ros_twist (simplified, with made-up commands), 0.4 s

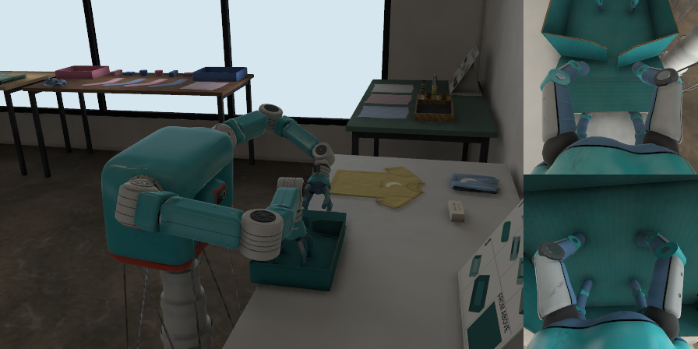R 364 0 15, 0 0 -100, 73 69 0, 92, tips 0 -53 123, 53 0 123, 0 53 123, -53 0 123. L 376 272 48, 1 -79 -62, -69 -45 56, 79, tips 0 46 123, 46 0 124, 0 -46 123, -46 0 123. Base. Camera 689 -1294 781, -28 89 -35, 96 28 -4

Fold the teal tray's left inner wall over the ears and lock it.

right_twist: {linear: {x: 0.000, y: 0.000, z: 0.000}, angular: {x: 0.00, y: 0.00, z: 0.00}}
right_gripper: {position: 0.091}
right_thumb: {thumb_x: 0.000, thumb_y: 0.000, thumb_z: 0.000}
right_index: {index_x: 0.000, index_y: 0.000, index_z: 0.000}
right_middle: {middle_x: 0.000, middle_y: 0.000, middle_z: 0.000}
right_ring: {ring_x: 0.000, ring_y: 0.000, ring_z: 0.000}
left_twist: {linear: {x: -0.002, y: -0.007, z: 0.024}, angular: {x: 0.00, y: 0.00, z: 0.00}}
left_gripper: {position: 0.079}
left_thumb: {thumb_x: 0.000, thumb_y: 0.000, thumb_z: 0.000}
left_index: {index_x: 0.000, index_y: 0.000, index_z: 0.000}
left_middle: {middle_x: 0.000, middle_y: 0.000, middle_z: 0.000}
left_ring: {ring_x: 0.000, ring_y: 0.000, ring_z: 0.000}
cmd_vel: {linear: {x: 0.000, y: 0.000}, angular: {z: 0.000}}
